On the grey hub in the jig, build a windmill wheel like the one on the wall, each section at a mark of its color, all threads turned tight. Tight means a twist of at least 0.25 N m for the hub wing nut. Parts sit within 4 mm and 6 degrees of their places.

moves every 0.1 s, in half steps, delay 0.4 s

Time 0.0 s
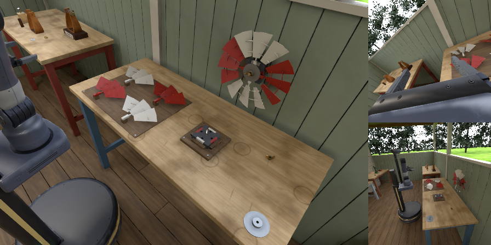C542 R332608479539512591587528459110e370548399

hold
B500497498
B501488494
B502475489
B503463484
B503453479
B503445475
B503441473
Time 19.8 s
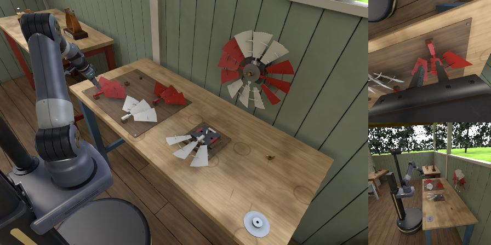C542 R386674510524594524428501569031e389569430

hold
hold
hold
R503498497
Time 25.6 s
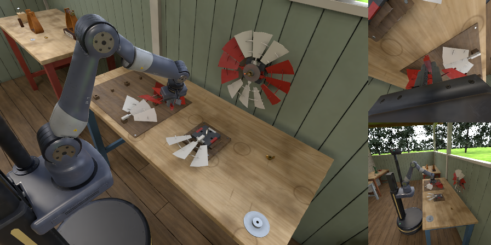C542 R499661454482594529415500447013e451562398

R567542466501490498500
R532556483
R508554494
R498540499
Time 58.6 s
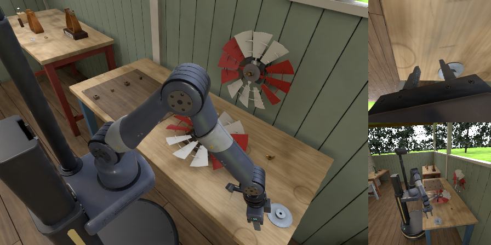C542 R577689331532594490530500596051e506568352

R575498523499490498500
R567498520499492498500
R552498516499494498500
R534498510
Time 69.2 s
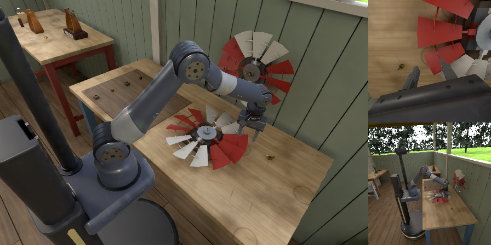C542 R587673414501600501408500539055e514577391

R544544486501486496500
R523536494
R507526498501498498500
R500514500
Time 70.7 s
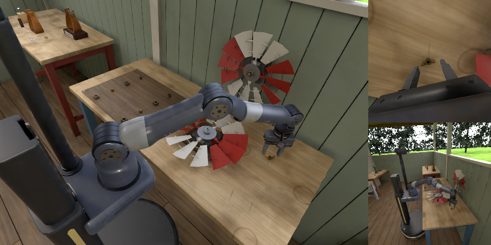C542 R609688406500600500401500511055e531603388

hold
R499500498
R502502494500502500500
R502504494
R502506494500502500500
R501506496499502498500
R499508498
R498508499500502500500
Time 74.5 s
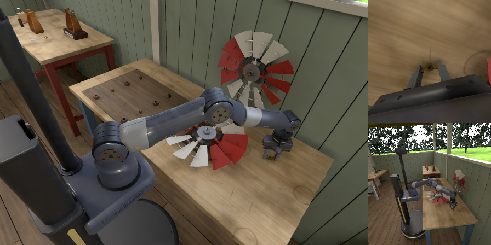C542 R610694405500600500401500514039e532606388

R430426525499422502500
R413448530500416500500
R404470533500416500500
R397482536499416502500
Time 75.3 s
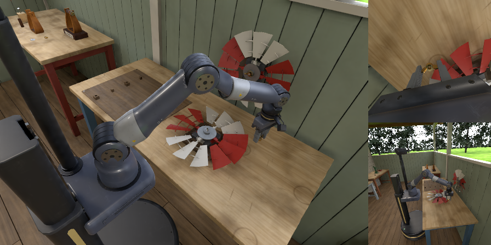C542 R587668414501600499425500434039e511574391

R402496535499418502500
R405498532500422500500
R412500530502432501500
R425504525502454501500
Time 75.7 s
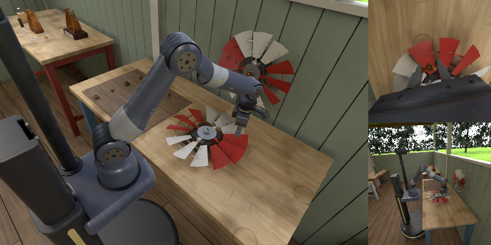C542 R565668422501600500480500402039e497563393

R440508519500474500500
R463514512500488500500
R482516505
R494510500
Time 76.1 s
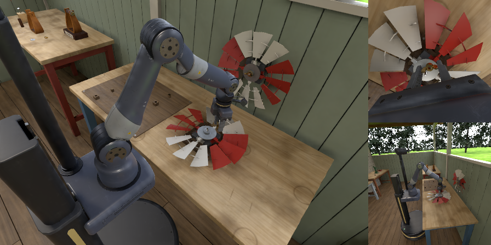C542 R545668429501600500534499406039e486557394

R498502499
hold
hold
hold
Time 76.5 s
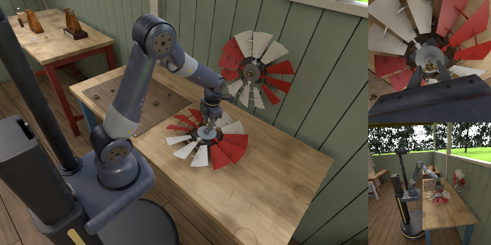C542 R538671431501600500542499409039e485556395

hold
R501500498
hold
R501500498
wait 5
R501502498
R499506498
R499510498
R499510498
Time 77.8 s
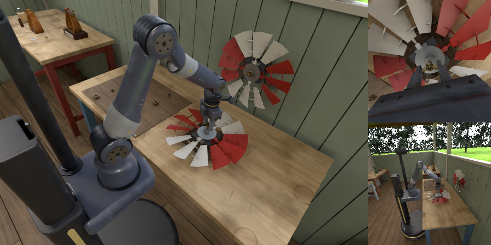C542 R538671431501600500542499409039e485556395

R498510499
R498510499
R500510500
R501508498502500501500
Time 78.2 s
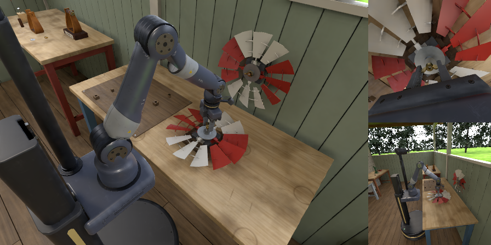C542 R538673431501600500542499409039e486557396

R501508498
R501510498
R498508499
hold
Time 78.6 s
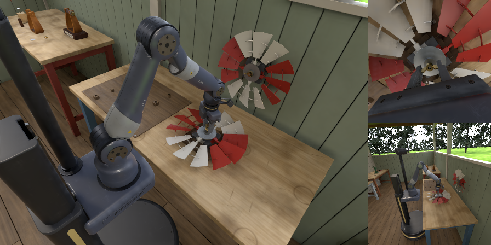C542 R538675431501600500542500409039e487558397

R500508500
hold
R500500500
hold
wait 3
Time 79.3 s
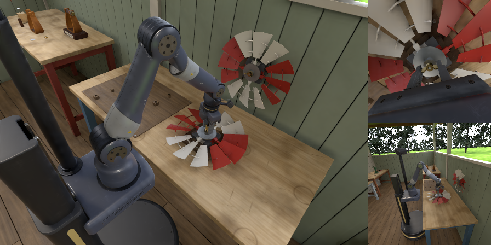C542 R538676431501600501542500409039e488558397

hold
R500500500500524500500
R500500500500552500500
R500500500500582500500
R500500500500604500500
R500500500499614502500
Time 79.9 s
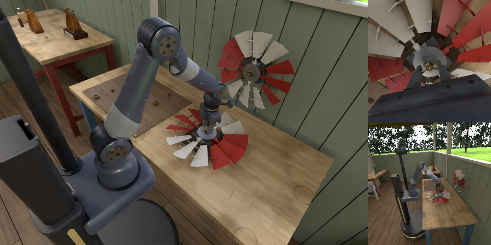C542 R538676431501600500535500406039e488558397

R498500499499616502500
R499500498500616500500
R499500498500616500500
R498500499499618502500
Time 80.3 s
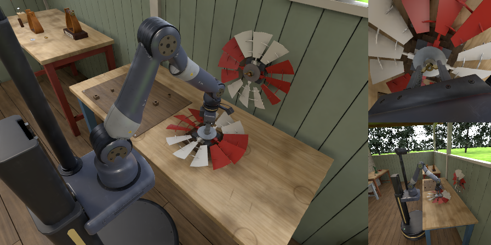C542 R538676431501600500464501407039e488558397

R498500499499616502500
R498500499500618500500
R498500499500618500500
R498500499499616502500
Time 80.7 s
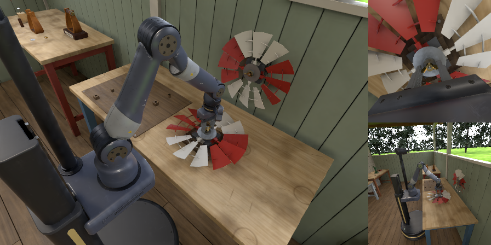C542 R538676431501600500405501468039e488558397

R498500499499616502500
R498500499500616500500
R498500499500616500500
R498500499500618500500
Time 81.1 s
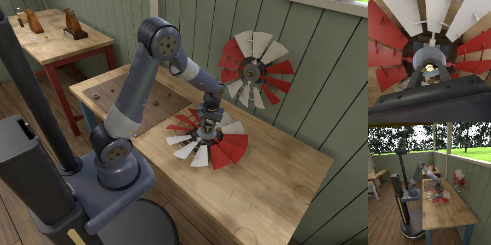C542 R538676431501600500415501553039e488558397

R498500499500616500500
R498500499500616500500
R498500499500616500500
R498500499500618500500
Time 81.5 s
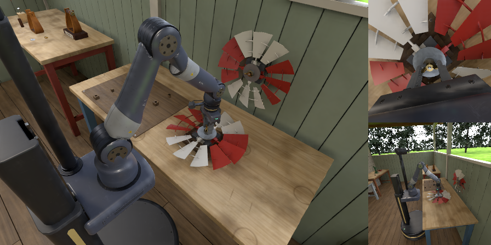C542 R538676431501600500488500599039e488558397

R500500500500616500500
R500500500500616500500
R500500500500616500500
R500500500500618500500
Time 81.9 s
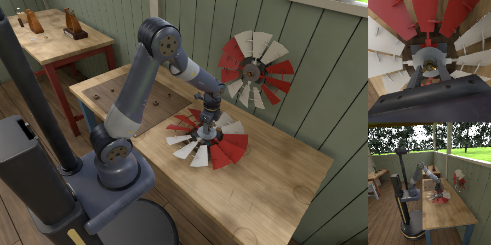C542 R538676431501600500568499573039e488558397

R500500500500616500500
R500500500500616500500
R500500500500608500500
R500500500500568500500
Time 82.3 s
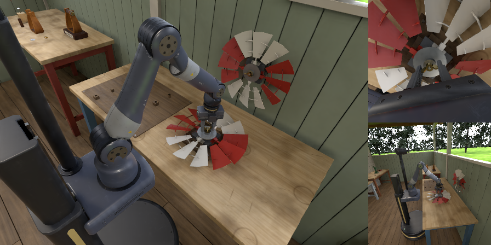C542 R538676431501600500600499493039e488558397

R500500500500524500500
R500500500500504500500
hold
R500500500500496500510
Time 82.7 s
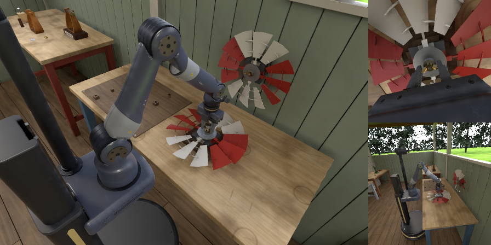C542 R538676431501600500570500429039e488558397

R500500500500478500500
R499500498500454500500
R499498498500426500500
R501498498500404500500
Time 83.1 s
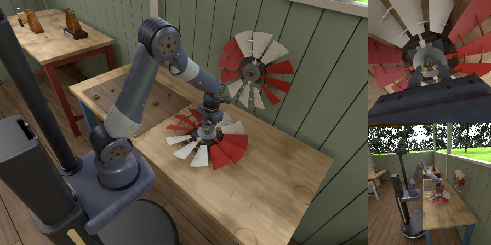C542 R538676431501600500570500428044e488558397

R500498500500394500500
R498498499500392500500
R498498499502392501500
R499498498502392501500
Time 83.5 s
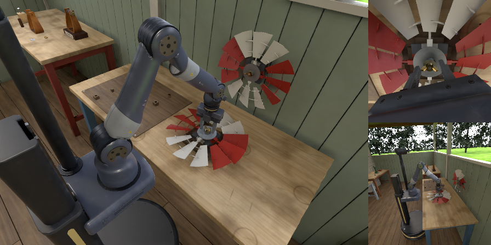C542 R538676431501600500596499473049e488558397

R501496498500392500500
R501496498500392500500
R498498499500392500500
R498500499500392500500
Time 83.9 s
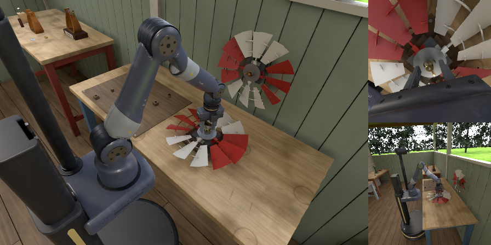C542 R538676431501600501586499551049e488558397

R500500500500392500500
R501498498500392500500
R499498498500392500500
R499498498500392500500
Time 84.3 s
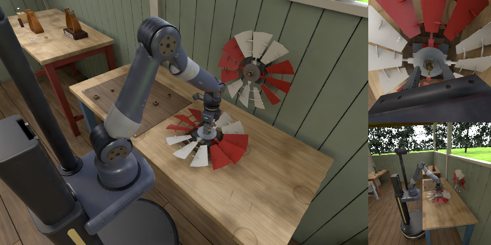C542 R538676431501600500522500598049e487558397

R500500500502392501500
R500500500502392501500
R499500498500392500500
R499498498500398500500
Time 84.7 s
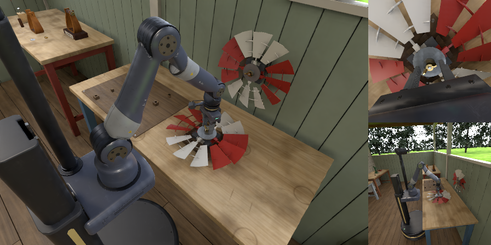C542 R538676431501600500444500583049e487558397

R500498500500438500500
hold
hold
R499500498500500500500
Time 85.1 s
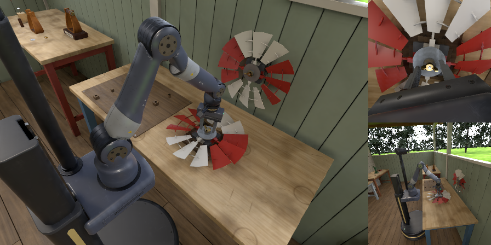C542 R538676431500600500401500517049e488558397

hold
R499498498500500500460
R500498500501500498460
R500500500501500498460
R498500499500500500464
hold
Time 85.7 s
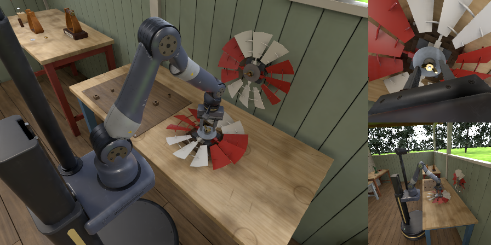C542 R538676431500600500400500507045e488558397

hold
R499498498500504500500
R499498498500522500500
R499498498500546500500
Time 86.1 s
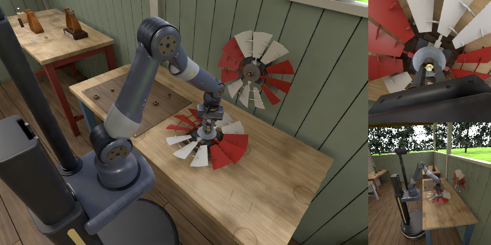C542 R538676431501600500400501507018e487558397

R499498498500574500500
R499498498500596500500
R499498498500604500500
R499498498500608500500
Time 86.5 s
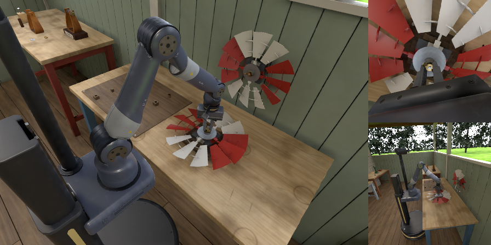C542 R538676431501600500402501519017e487558397

R498498499500608500500
R498498499500608500500
R498498499500608500500
R498498499500608500500
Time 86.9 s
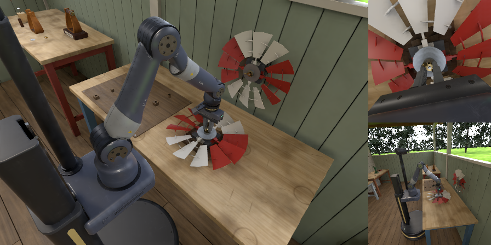C542 R538676431501600500439500579017e487558397

R498498499500608500500
R498498499500608500500
R498498499500606500500
R498498499500608500500
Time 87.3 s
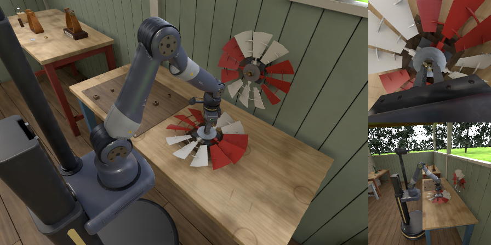C542 R538676431501600500515500599017e487558397

R498498499500610500500
R498498499500608500500
R500498500500606500500
R500500500500608500500
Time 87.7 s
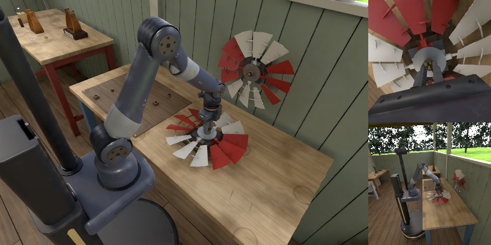C542 R538676431501600500583499556017e487558397

R500500500500610500500
R500500500500602500500
R500498500500564500500
hold
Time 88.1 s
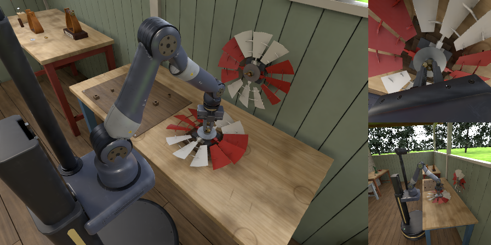C542 R538676431501600500598499479017e488558397

hold
R500498500500500500500
R500498500500496500532
R500498500500476500500
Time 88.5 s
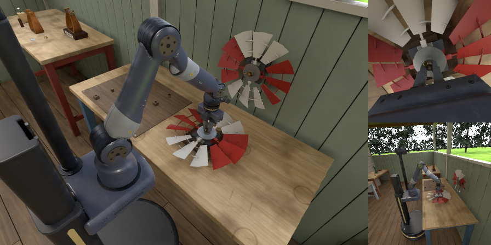C542 R538676431501600500570500428017e488558397

R498500499500450500500
R499500498500420500500
R499500498500396500500
R501498498502388501500
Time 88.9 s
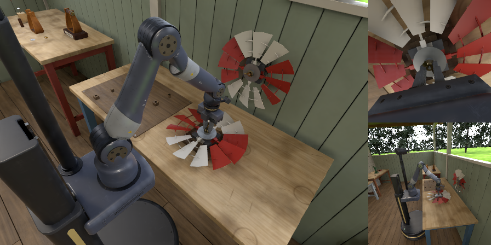C542 R538676431501600500575500434029e488558397

R499498498502384501500
R499498498500386500500
R498500499500384500500
R500500500500384500500
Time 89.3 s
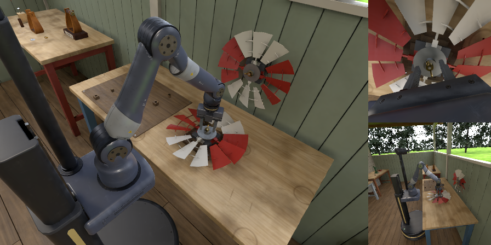C542 R538676431501600500600499500049e488558397

R501498498500384500500
R499498498500384500500
R499500498502382501500
R500500500502382501500
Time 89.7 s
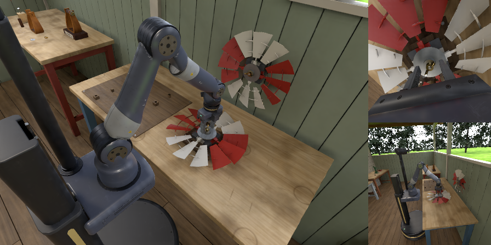C542 R538676431501600500565500576049e488558397

R500498500500384500500
R498498499500384500500
R499500498500384500500
R501500498500384500500
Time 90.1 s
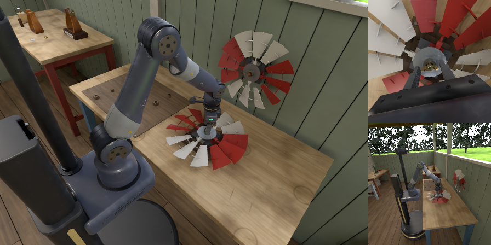C542 R538676431500600501482499598049e488558397

R501498498500384500500
R498498499500384500500
R498500499502384499500
R500500500502384501500
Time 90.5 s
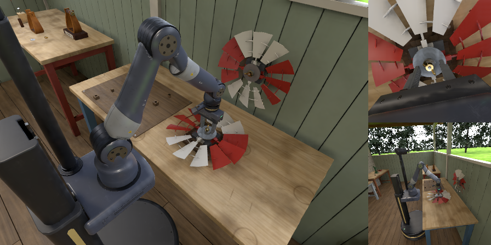C542 R538676431500600500413500548049e488558397

R501498498500384500500
R499498498500382500500
R499498498501384498500
R501500498501386498500
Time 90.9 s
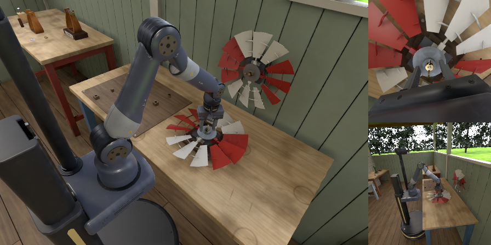C542 R538676431500600501407500464049e488558397

R500500500500384500500
R498500499500384500500
R498498499500392500500
R499498498500432500500
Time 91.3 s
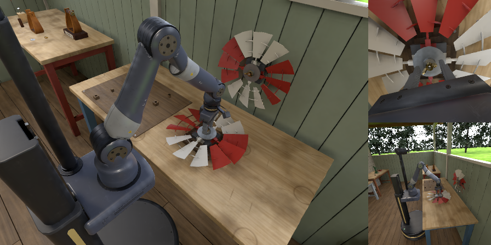C542 R538676431501600500469501405049e487558397

hold
hold
R500498500500500500500
hold
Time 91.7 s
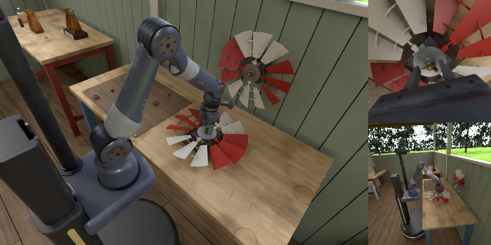C542 R538676431501600500541500409049e487558397

R500500500500500500460
R499500498502500501460
R499500498502500501460
R501498498500500500461
hold
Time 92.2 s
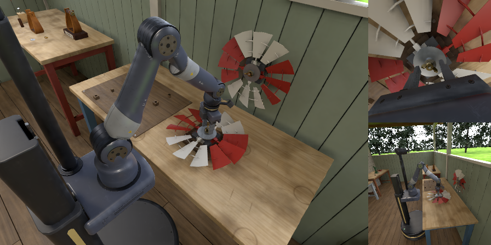C542 R538676431501600500541500409049e488558397

hold
hold
hold
R499500498500504500500
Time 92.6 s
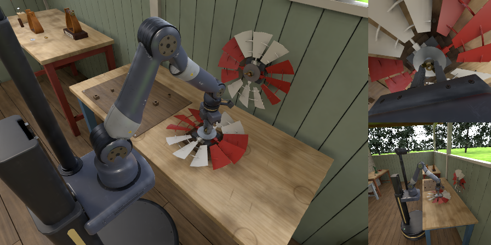C542 R538676431500600500541500409018e488558397

R499500498500524500500
R499500498500550500500
R499500498500580500500
R499500498500604500500
R499500498500614500500
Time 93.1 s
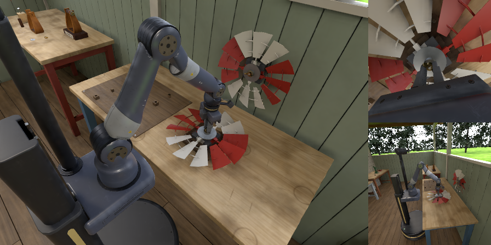C542 R538676431500600500538500407017e488558397

R499500498500616500500
R499500498500616500500
R499500498500618500500
R499500498499618502500
